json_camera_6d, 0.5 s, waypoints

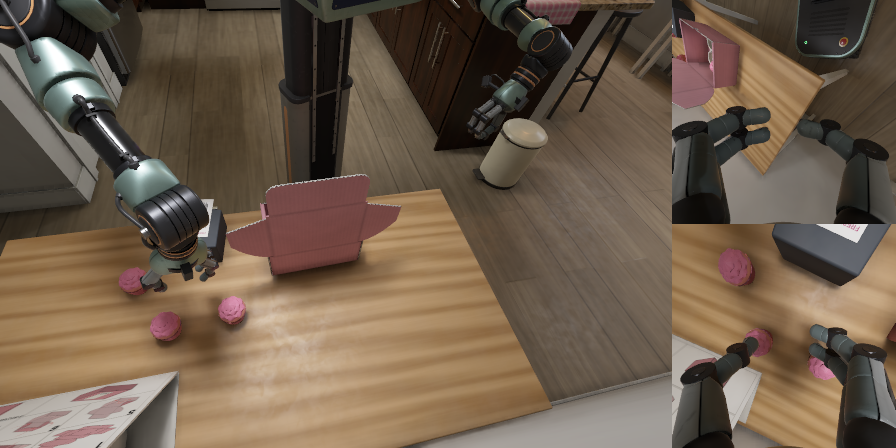R -300 107 643, -32 50 80, 80 -31 51, 57, tips 0 -37 145, 12 36 147, -12 36 147. L 357 -223 844, -53 72 45, 64 -1 77, 26, tips 0 22 129, 12 -21 130, -12 -21 130. Base. Camera 1506, 6 -58 -81
{"right": {"position": [-0.300, 0.107, 0.643], "rotation": [-0.504, -0.810, 0.300, 0.801, -0.308, 0.513], "gripper": 0.057, "thumb": [0.000, -0.037, 0.145], "index": [0.012, 0.036, 0.147], "middle": [-0.012, 0.036, 0.147]}, "left": {"position": [0.357, -0.223, 0.844], "rotation": [-0.558, -0.692, 0.458, 0.641, -0.009, 0.768], "gripper": 0.026, "thumb": [0.000, 0.022, 0.129], "index": [0.012, -0.021, 0.130], "middle": [-0.012, -0.021, 0.130]}, "base": [0.000, 0.000, 0.000]}

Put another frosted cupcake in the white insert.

{"right": {"position": [-0.223, 0.126, 0.624], "rotation": [-0.552, -0.665, 0.503, 0.832, -0.399, 0.386], "gripper": 0.055, "thumb": [0.000, -0.038, 0.145], "index": [0.012, 0.035, 0.146], "middle": [-0.012, 0.035, 0.146]}, "left": {"position": [0.357, -0.223, 0.844], "rotation": [-0.558, -0.692, 0.458, 0.640, -0.008, 0.769], "gripper": 0.026, "thumb": [0.000, 0.022, 0.130], "index": [0.012, -0.022, 0.131], "middle": [-0.012, -0.022, 0.131]}, "base": [0.000, -0.001, 0.000]}
